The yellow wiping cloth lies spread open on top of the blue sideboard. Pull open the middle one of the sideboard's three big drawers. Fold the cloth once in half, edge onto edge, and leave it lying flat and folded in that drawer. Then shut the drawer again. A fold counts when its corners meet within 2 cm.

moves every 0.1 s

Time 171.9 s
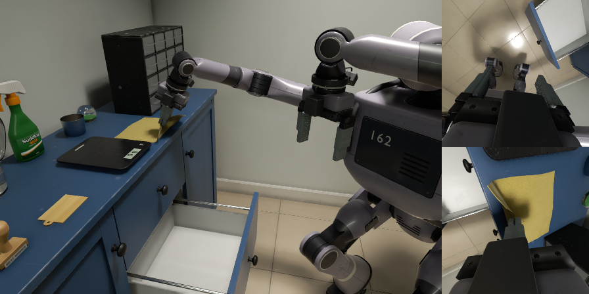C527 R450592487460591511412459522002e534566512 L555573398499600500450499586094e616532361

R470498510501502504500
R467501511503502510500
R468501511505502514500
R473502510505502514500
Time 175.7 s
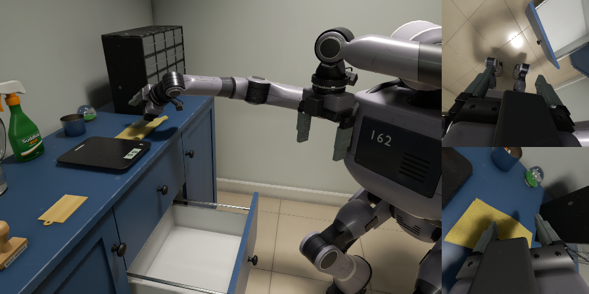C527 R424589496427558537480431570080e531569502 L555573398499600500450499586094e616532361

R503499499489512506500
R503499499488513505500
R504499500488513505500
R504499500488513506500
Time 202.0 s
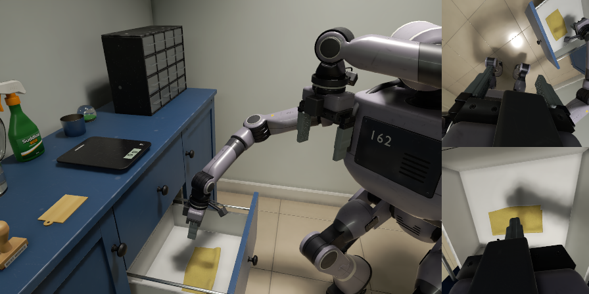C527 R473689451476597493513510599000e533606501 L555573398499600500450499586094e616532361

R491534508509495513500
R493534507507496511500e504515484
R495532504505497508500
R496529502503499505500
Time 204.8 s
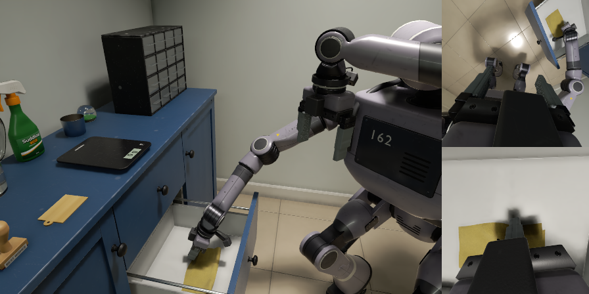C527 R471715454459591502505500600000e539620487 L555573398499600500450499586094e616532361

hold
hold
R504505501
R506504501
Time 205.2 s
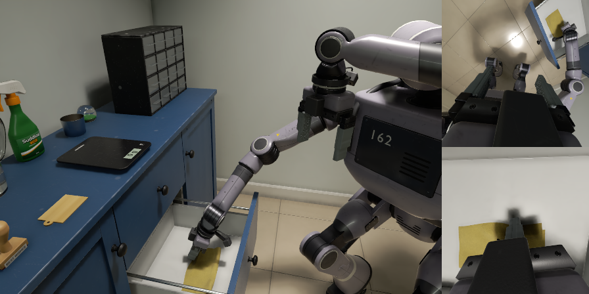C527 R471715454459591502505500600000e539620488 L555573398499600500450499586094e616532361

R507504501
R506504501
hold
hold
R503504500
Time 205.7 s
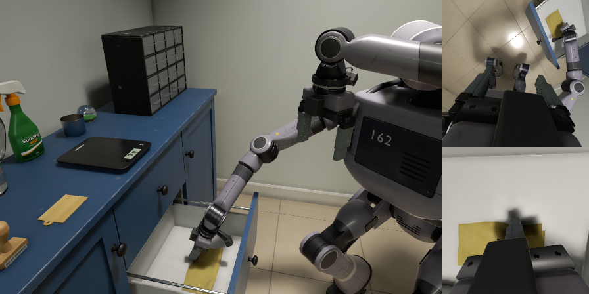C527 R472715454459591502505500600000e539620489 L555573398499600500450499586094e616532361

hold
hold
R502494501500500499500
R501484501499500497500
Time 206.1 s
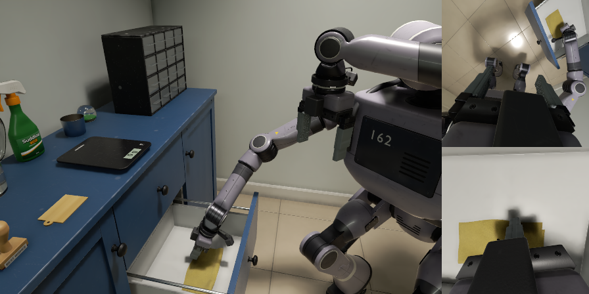C527 R473714454460591502505500600000e538619490 L555573398499600500450499586094e616532361

R499477501496502494500e491483515
R501477500493504490500e492484513
R502478501491506487500
R503478500490506486500
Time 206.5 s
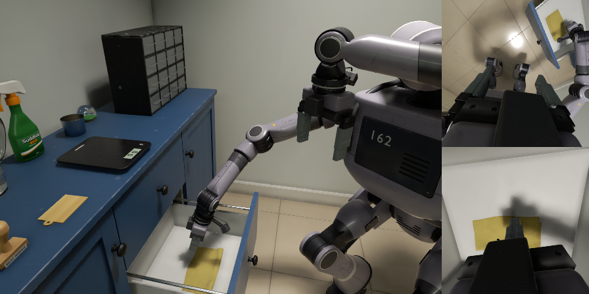C527 R473703454474596494513509599000e535613496 L555573398499600500450499586094e616532361

R503479500490505486500
R502479500490505486500
R502480499491505487500
R502483499493504490500
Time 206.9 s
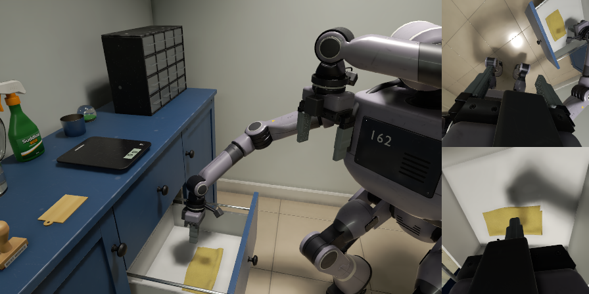C527 R474696454490598483522519596000e535610499 L555573398499600500450499586094e616532361

R501491500496502494500
hold
R501501500
hold
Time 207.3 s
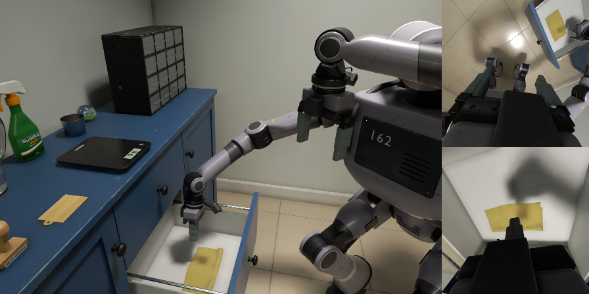C527 R475693454495598480525521595000e534610499 L555573398499600500450499586094e616532361

R500500500
R502499500
R512491498502501502500
R523483497505501503500
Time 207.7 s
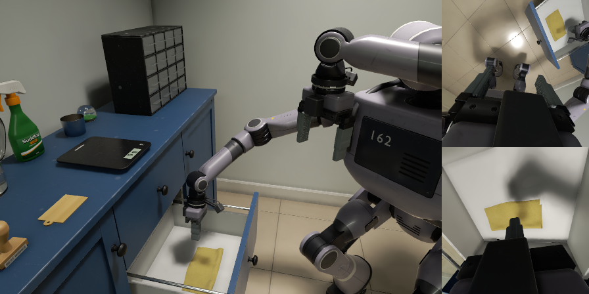C527 R478691454493598482525519595000e534609502 L555573398499600500450499586094e616532361

R535476495507501504500
R542473495507501505500
R546470494507501506500e501478523
R546470494508501506500
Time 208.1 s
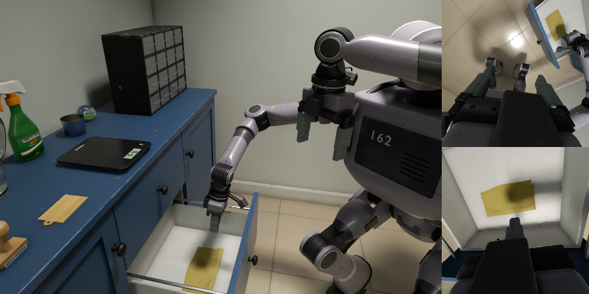C527 R495679451484598493525511596000e535600515 L555573398499600500450499586094e616532361

R545470493508500505500
R545471494508500505500
R547473493508501506500
R548479492508501508500
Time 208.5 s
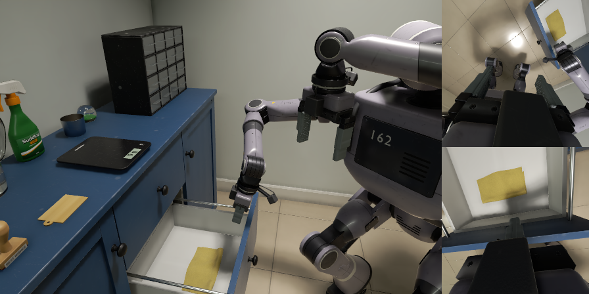C527 R515667448475597504525503597000e535595517 L555573398499600500450499586094e616532361

R549493490507501511500e493504477
R547508489506501514500
R544528489504499508500
R500499500500500500500
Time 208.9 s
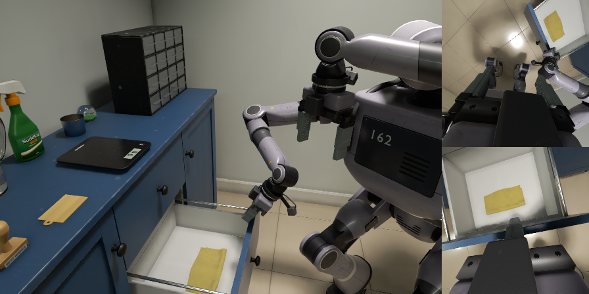C527 R520664448449585514530502595000e532598508 L555573399499600500450499586094e616531361

R500500500499499495500
hold
hold
R500501500
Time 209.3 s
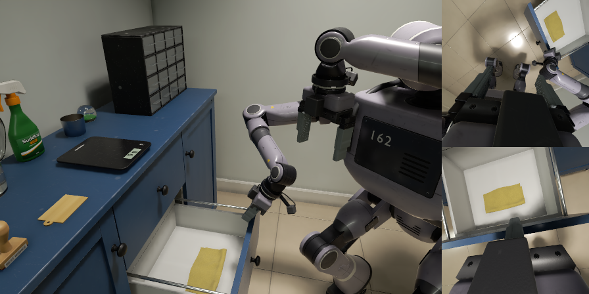C527 R520664448452587513529502596000e533597509 L555573398499600500449499586094e616532361

hold
R507500498500500498500
R519500495500499497500
R530500492500498497500
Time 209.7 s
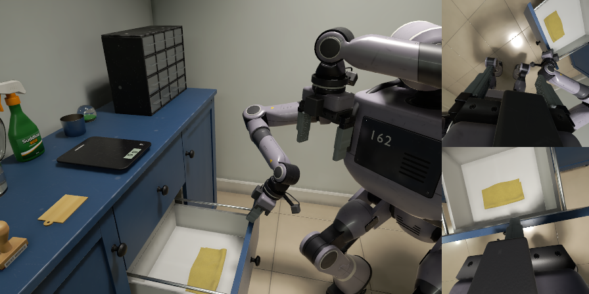C527 R525664446454588513529501596000e533598508 L555573398499600500450499586094e616532361

R533500491500498497500
R531504491500498496500
R527512492500499496500e499508486
R517522496500499497500
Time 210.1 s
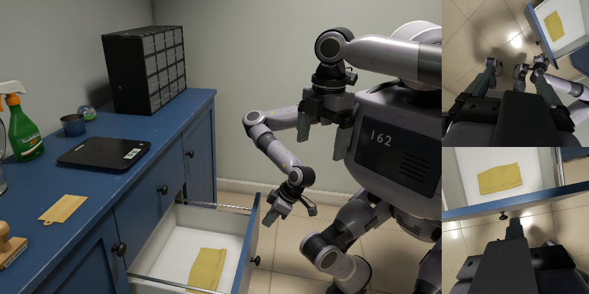C527 R537668442458590511526500596000e532601502 L555573398499600500450499586094e616532361

R505530499
R496531501
R493529501
R491522502
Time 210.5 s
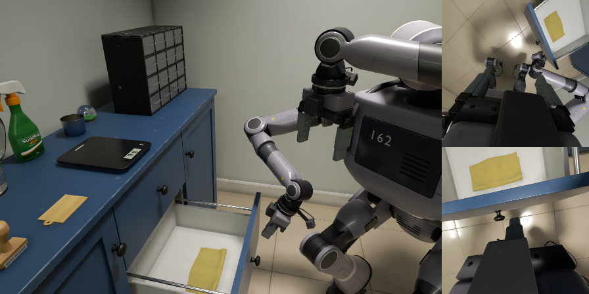C527 R536680443459591511526500597000e534607501 L555573398499600500450499586094e616532361

R488513503
R486505504
R485502504e499494505
R484501504e499494505
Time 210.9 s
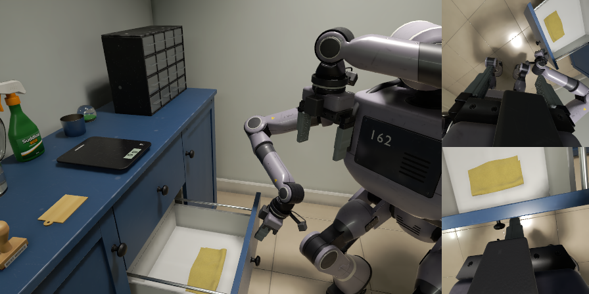C527 R530683444459591511526500597000e534607503 L555573398499600500450499586094e616532361

R482500505500500501500e499494506
R472501508500501503500
R461501511501501504500
R453501513501500504500
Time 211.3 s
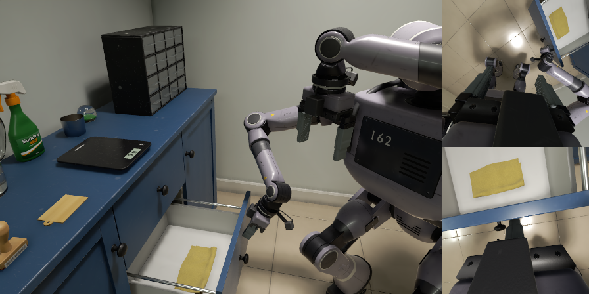C527 R520683447457590511526500597000e534604506 L555573398499600500450499586094e616532361

R450501514502500505500
R449501514502501505500
R449501514502501505500e499493502
R449501514501500505500e499494501
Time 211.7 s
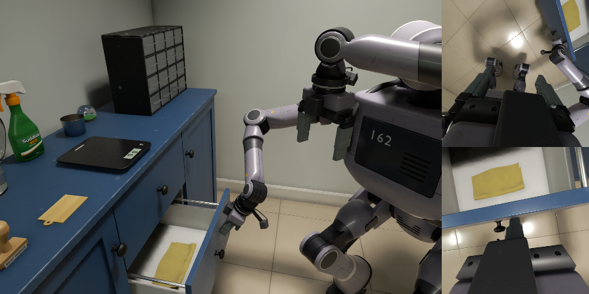C527 R498683453451586513526500597000e534602509 L555573398499600500450499586094e616532361

R449501514501500505500e499497499
R450501514501500505500e499499498
R451501514501500505500e498500494
R452501514501501505500
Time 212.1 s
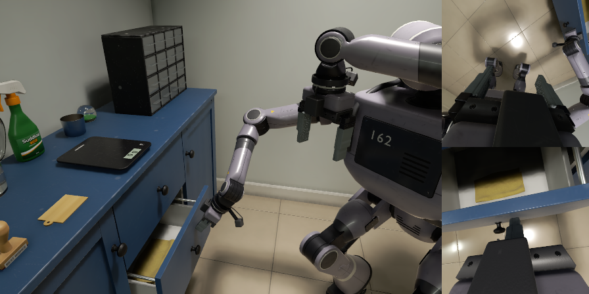C527 R477684459445582514526500597000e533601508 L555573398499600500449499586094e616532361

R455501512501501504500
R464501510501500503500
R475501507501500503500
R483500504
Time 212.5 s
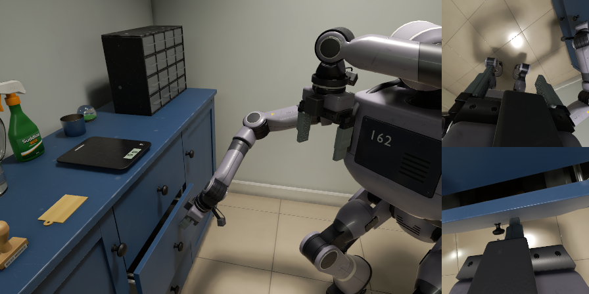C527 R463684463442580516526500597000e533603504 L555573398499600500450499586094e616532361

R486500503
R487500503
R487500503
R487500503
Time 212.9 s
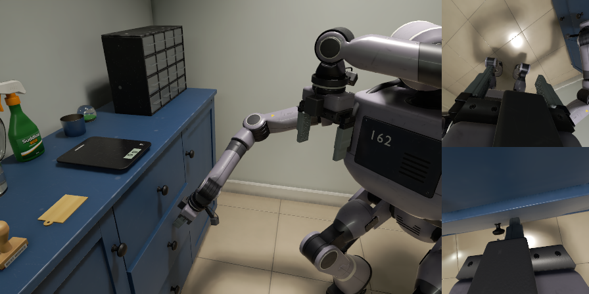C527 R458684464442580516526500596000e533603501 L555573398499600500450499586094e616532361

R488500503
R492501502
hold
hold
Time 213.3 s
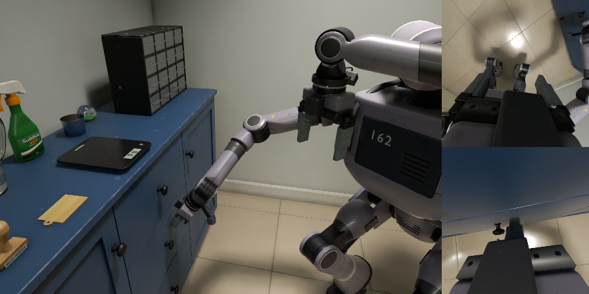C527 R455684465442580516526500596000e532604499 L555573398499600500450499586094e616532361

R507498498
R519496495500500501540
R531491492500500500540e500488517
R535486491500500500540
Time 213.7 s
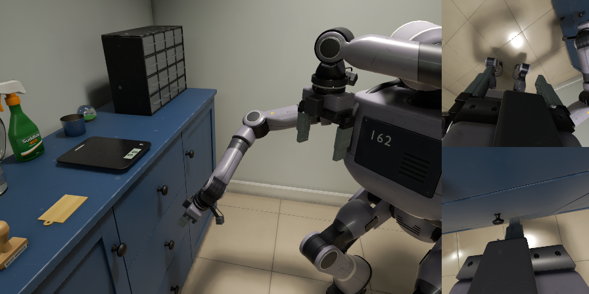C527 R464681462441580516526500597007e533602504 L555573398499600500450499586094e616532361

R538481490500500500540
R541478489500500500540
R536479490500500500540
R529484493500500499532
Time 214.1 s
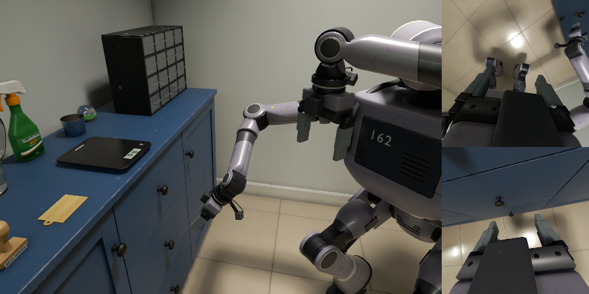C527 R480673458441579515526500597093e533597510 L555573398499600500450499586094e616532361

R516491496
hold
hold
R500500500
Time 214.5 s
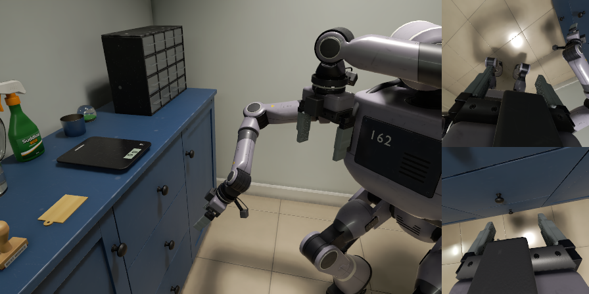C527 R482671457442580515526500597094e533596512 L555573398499600500450499586094e616532361

hold
hold
hold
hold
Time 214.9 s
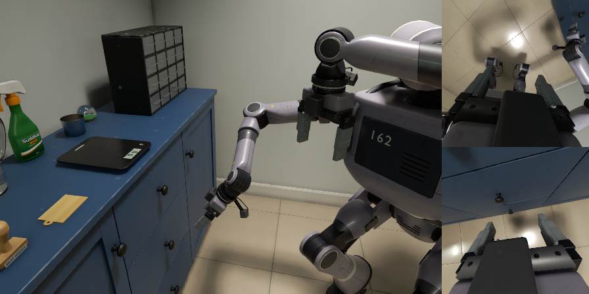C527 R482671457442580515526500597094e533596512 L555573398499600500450499586094e616532361

hold
hold
hold
hold
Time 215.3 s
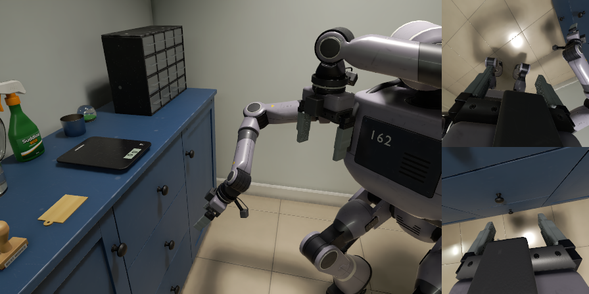C527 R482671457442580515526500597094e533596512 L555573398499600500450499586094e616532361

done
